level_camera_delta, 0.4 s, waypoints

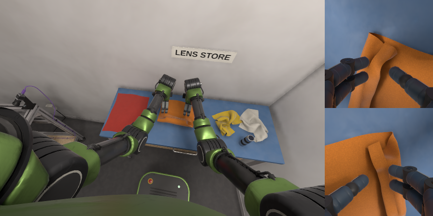R 163 793 443, -7 91 -42, -28 -42 -86, 27, tips 0 -23 146, 12 21 146, -12 22 147. L 13 794 465, -7 90 -42, 0 42 91, 27, tips 0 23 145, 12 -22 146, -12 -22 146. Base. Camera 1710, 0 86 51, 100 0 0

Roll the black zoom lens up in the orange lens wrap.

R500497501502499500501t500500500i500500500m500500500 L499497501502500499500t500500500i500500500m500500500 B500500500
